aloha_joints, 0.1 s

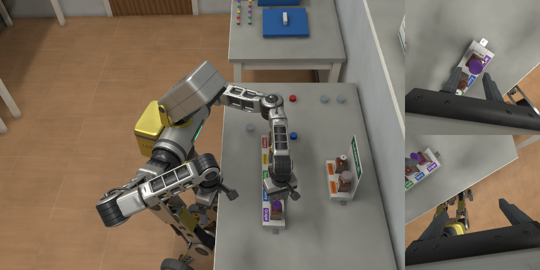R joints 1 122 35 117 -44 101 -138, 280 -291 326, 0 0 -100, 0 -100 0, 110. L joints 96 -4 -87 68 -86 94 -161, 453 -83 140, 0 0 -100, -80 -60 0, 46. Torso joints 391. Base. Camera 588 -893 1469, -30 58 -76, 92 37 -8
[1.672, -0.066, -1.526, 1.181, -1.494, 1.648, -2.814, 0.42, 0.018, 2.137, 0.605, 2.045, -0.772, 1.766, -2.407, 1.00, 0.391, 0.000, 0.000, 0.000]

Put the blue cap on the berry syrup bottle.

[1.687, 0.127, -1.514, 1.392, -1.471, 1.666, -2.525, 0.47, 0.018, 2.137, 0.605, 2.045, -0.772, 1.766, -2.407, 1.00, 0.391, 0.000, 0.000, 0.000]
